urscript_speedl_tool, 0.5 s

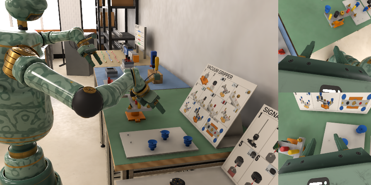R 83 429 1064, 53 77 36, 55 1 -83, 60. L -247 317 1480, 57 77 -28, -44 -1 -90, 64. Base. Camera 555, 0 32 95, 100 0 0

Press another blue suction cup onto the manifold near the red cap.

speedl(in_tool([-0.083, 0.135, 0.034, -0.02, 0.02, 0.04]), a=5) # right
rq_move(116) # right
speedl(in_tool([0.000, 0.000, 0.000, 0.00, 0.00, 0.00]), a=5) # left
rq_move(107) # left
set_base([0.000, 0.000, 0.000])
